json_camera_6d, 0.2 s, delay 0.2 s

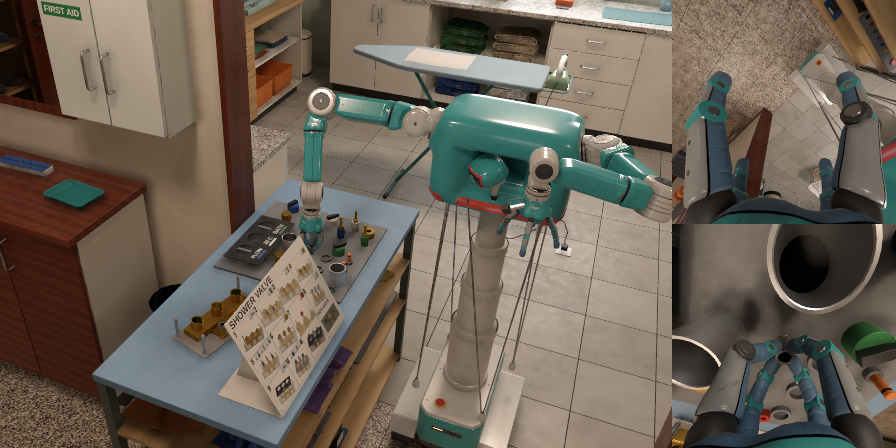R -85 74 2244, -3 83 55, 73 40 -56, 13, tips 0 -12 123, 14 0 123, 0 14 124, -13 0 123. L 498 35 1699, -2 83 55, -92 -24 32, 126, tips 0 73 123, 73 0 123, 0 -73 123, -73 0 123. Base. Camera 1348, 2 -83 -55
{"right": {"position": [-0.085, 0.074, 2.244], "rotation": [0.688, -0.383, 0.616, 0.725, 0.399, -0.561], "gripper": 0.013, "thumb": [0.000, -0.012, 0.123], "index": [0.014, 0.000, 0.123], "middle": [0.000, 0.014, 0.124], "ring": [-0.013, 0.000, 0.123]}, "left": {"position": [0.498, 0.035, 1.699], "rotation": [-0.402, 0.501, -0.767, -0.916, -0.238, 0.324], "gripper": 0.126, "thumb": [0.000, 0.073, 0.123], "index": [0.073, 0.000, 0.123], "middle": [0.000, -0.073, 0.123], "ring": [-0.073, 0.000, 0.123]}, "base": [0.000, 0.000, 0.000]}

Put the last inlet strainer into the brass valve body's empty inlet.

{"right": {"position": [-0.085, 0.045, 2.223], "rotation": [0.688, -0.383, 0.616, 0.725, 0.399, -0.561], "gripper": 0.000, "thumb": [0.000, -0.001, 0.117], "index": [-0.002, 0.000, 0.114], "middle": [0.000, -0.006, 0.113], "ring": [0.002, 0.000, 0.114]}, "left": {"position": [0.498, 0.035, 1.699], "rotation": [-0.402, 0.501, -0.767, -0.916, -0.238, 0.324], "gripper": 0.126, "thumb": [0.000, 0.073, 0.123], "index": [0.073, 0.000, 0.123], "middle": [0.000, -0.073, 0.123], "ring": [-0.073, 0.000, 0.123]}, "base": [0.000, 0.000, 0.000]}
